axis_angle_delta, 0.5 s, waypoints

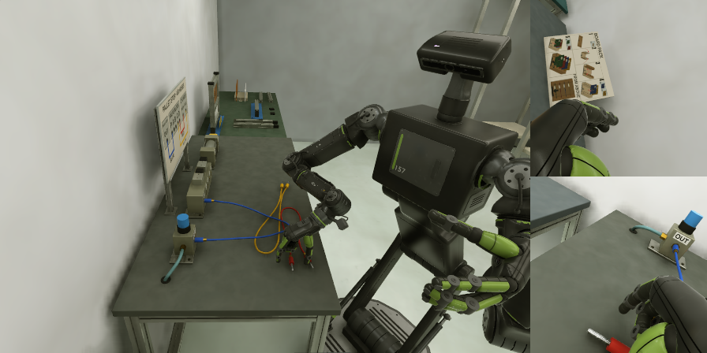R 421 -109 864, 24 14 -96, 89 -43 16, 49, tips 15 3 124, 15 91 125, 6 44 74, -10 40 66, -21 39 60. L 499 278 1260, 64 -76 13, -76 -60 25, 96, tips 15 12 123, 21 -106 124, 4 -106 125, -13 -107 122, -28 -104 102. Base. Camera 874 415 1540, -47 -73 -49, -85 52 4

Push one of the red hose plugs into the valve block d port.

right position: -0.4 0.1 0.0; rotation: 0.83 0.50 -0.24 0.2; gripper: 4.8; thumb: 0.0 0.3 -0.2; index: 0.0 -0.4 -0.5; middle: 0.0 0.0 0.0; ring: 0.0 0.0 -0.1; little: 0.0 0.0 0.0
base: 0.0 0.0 0.0
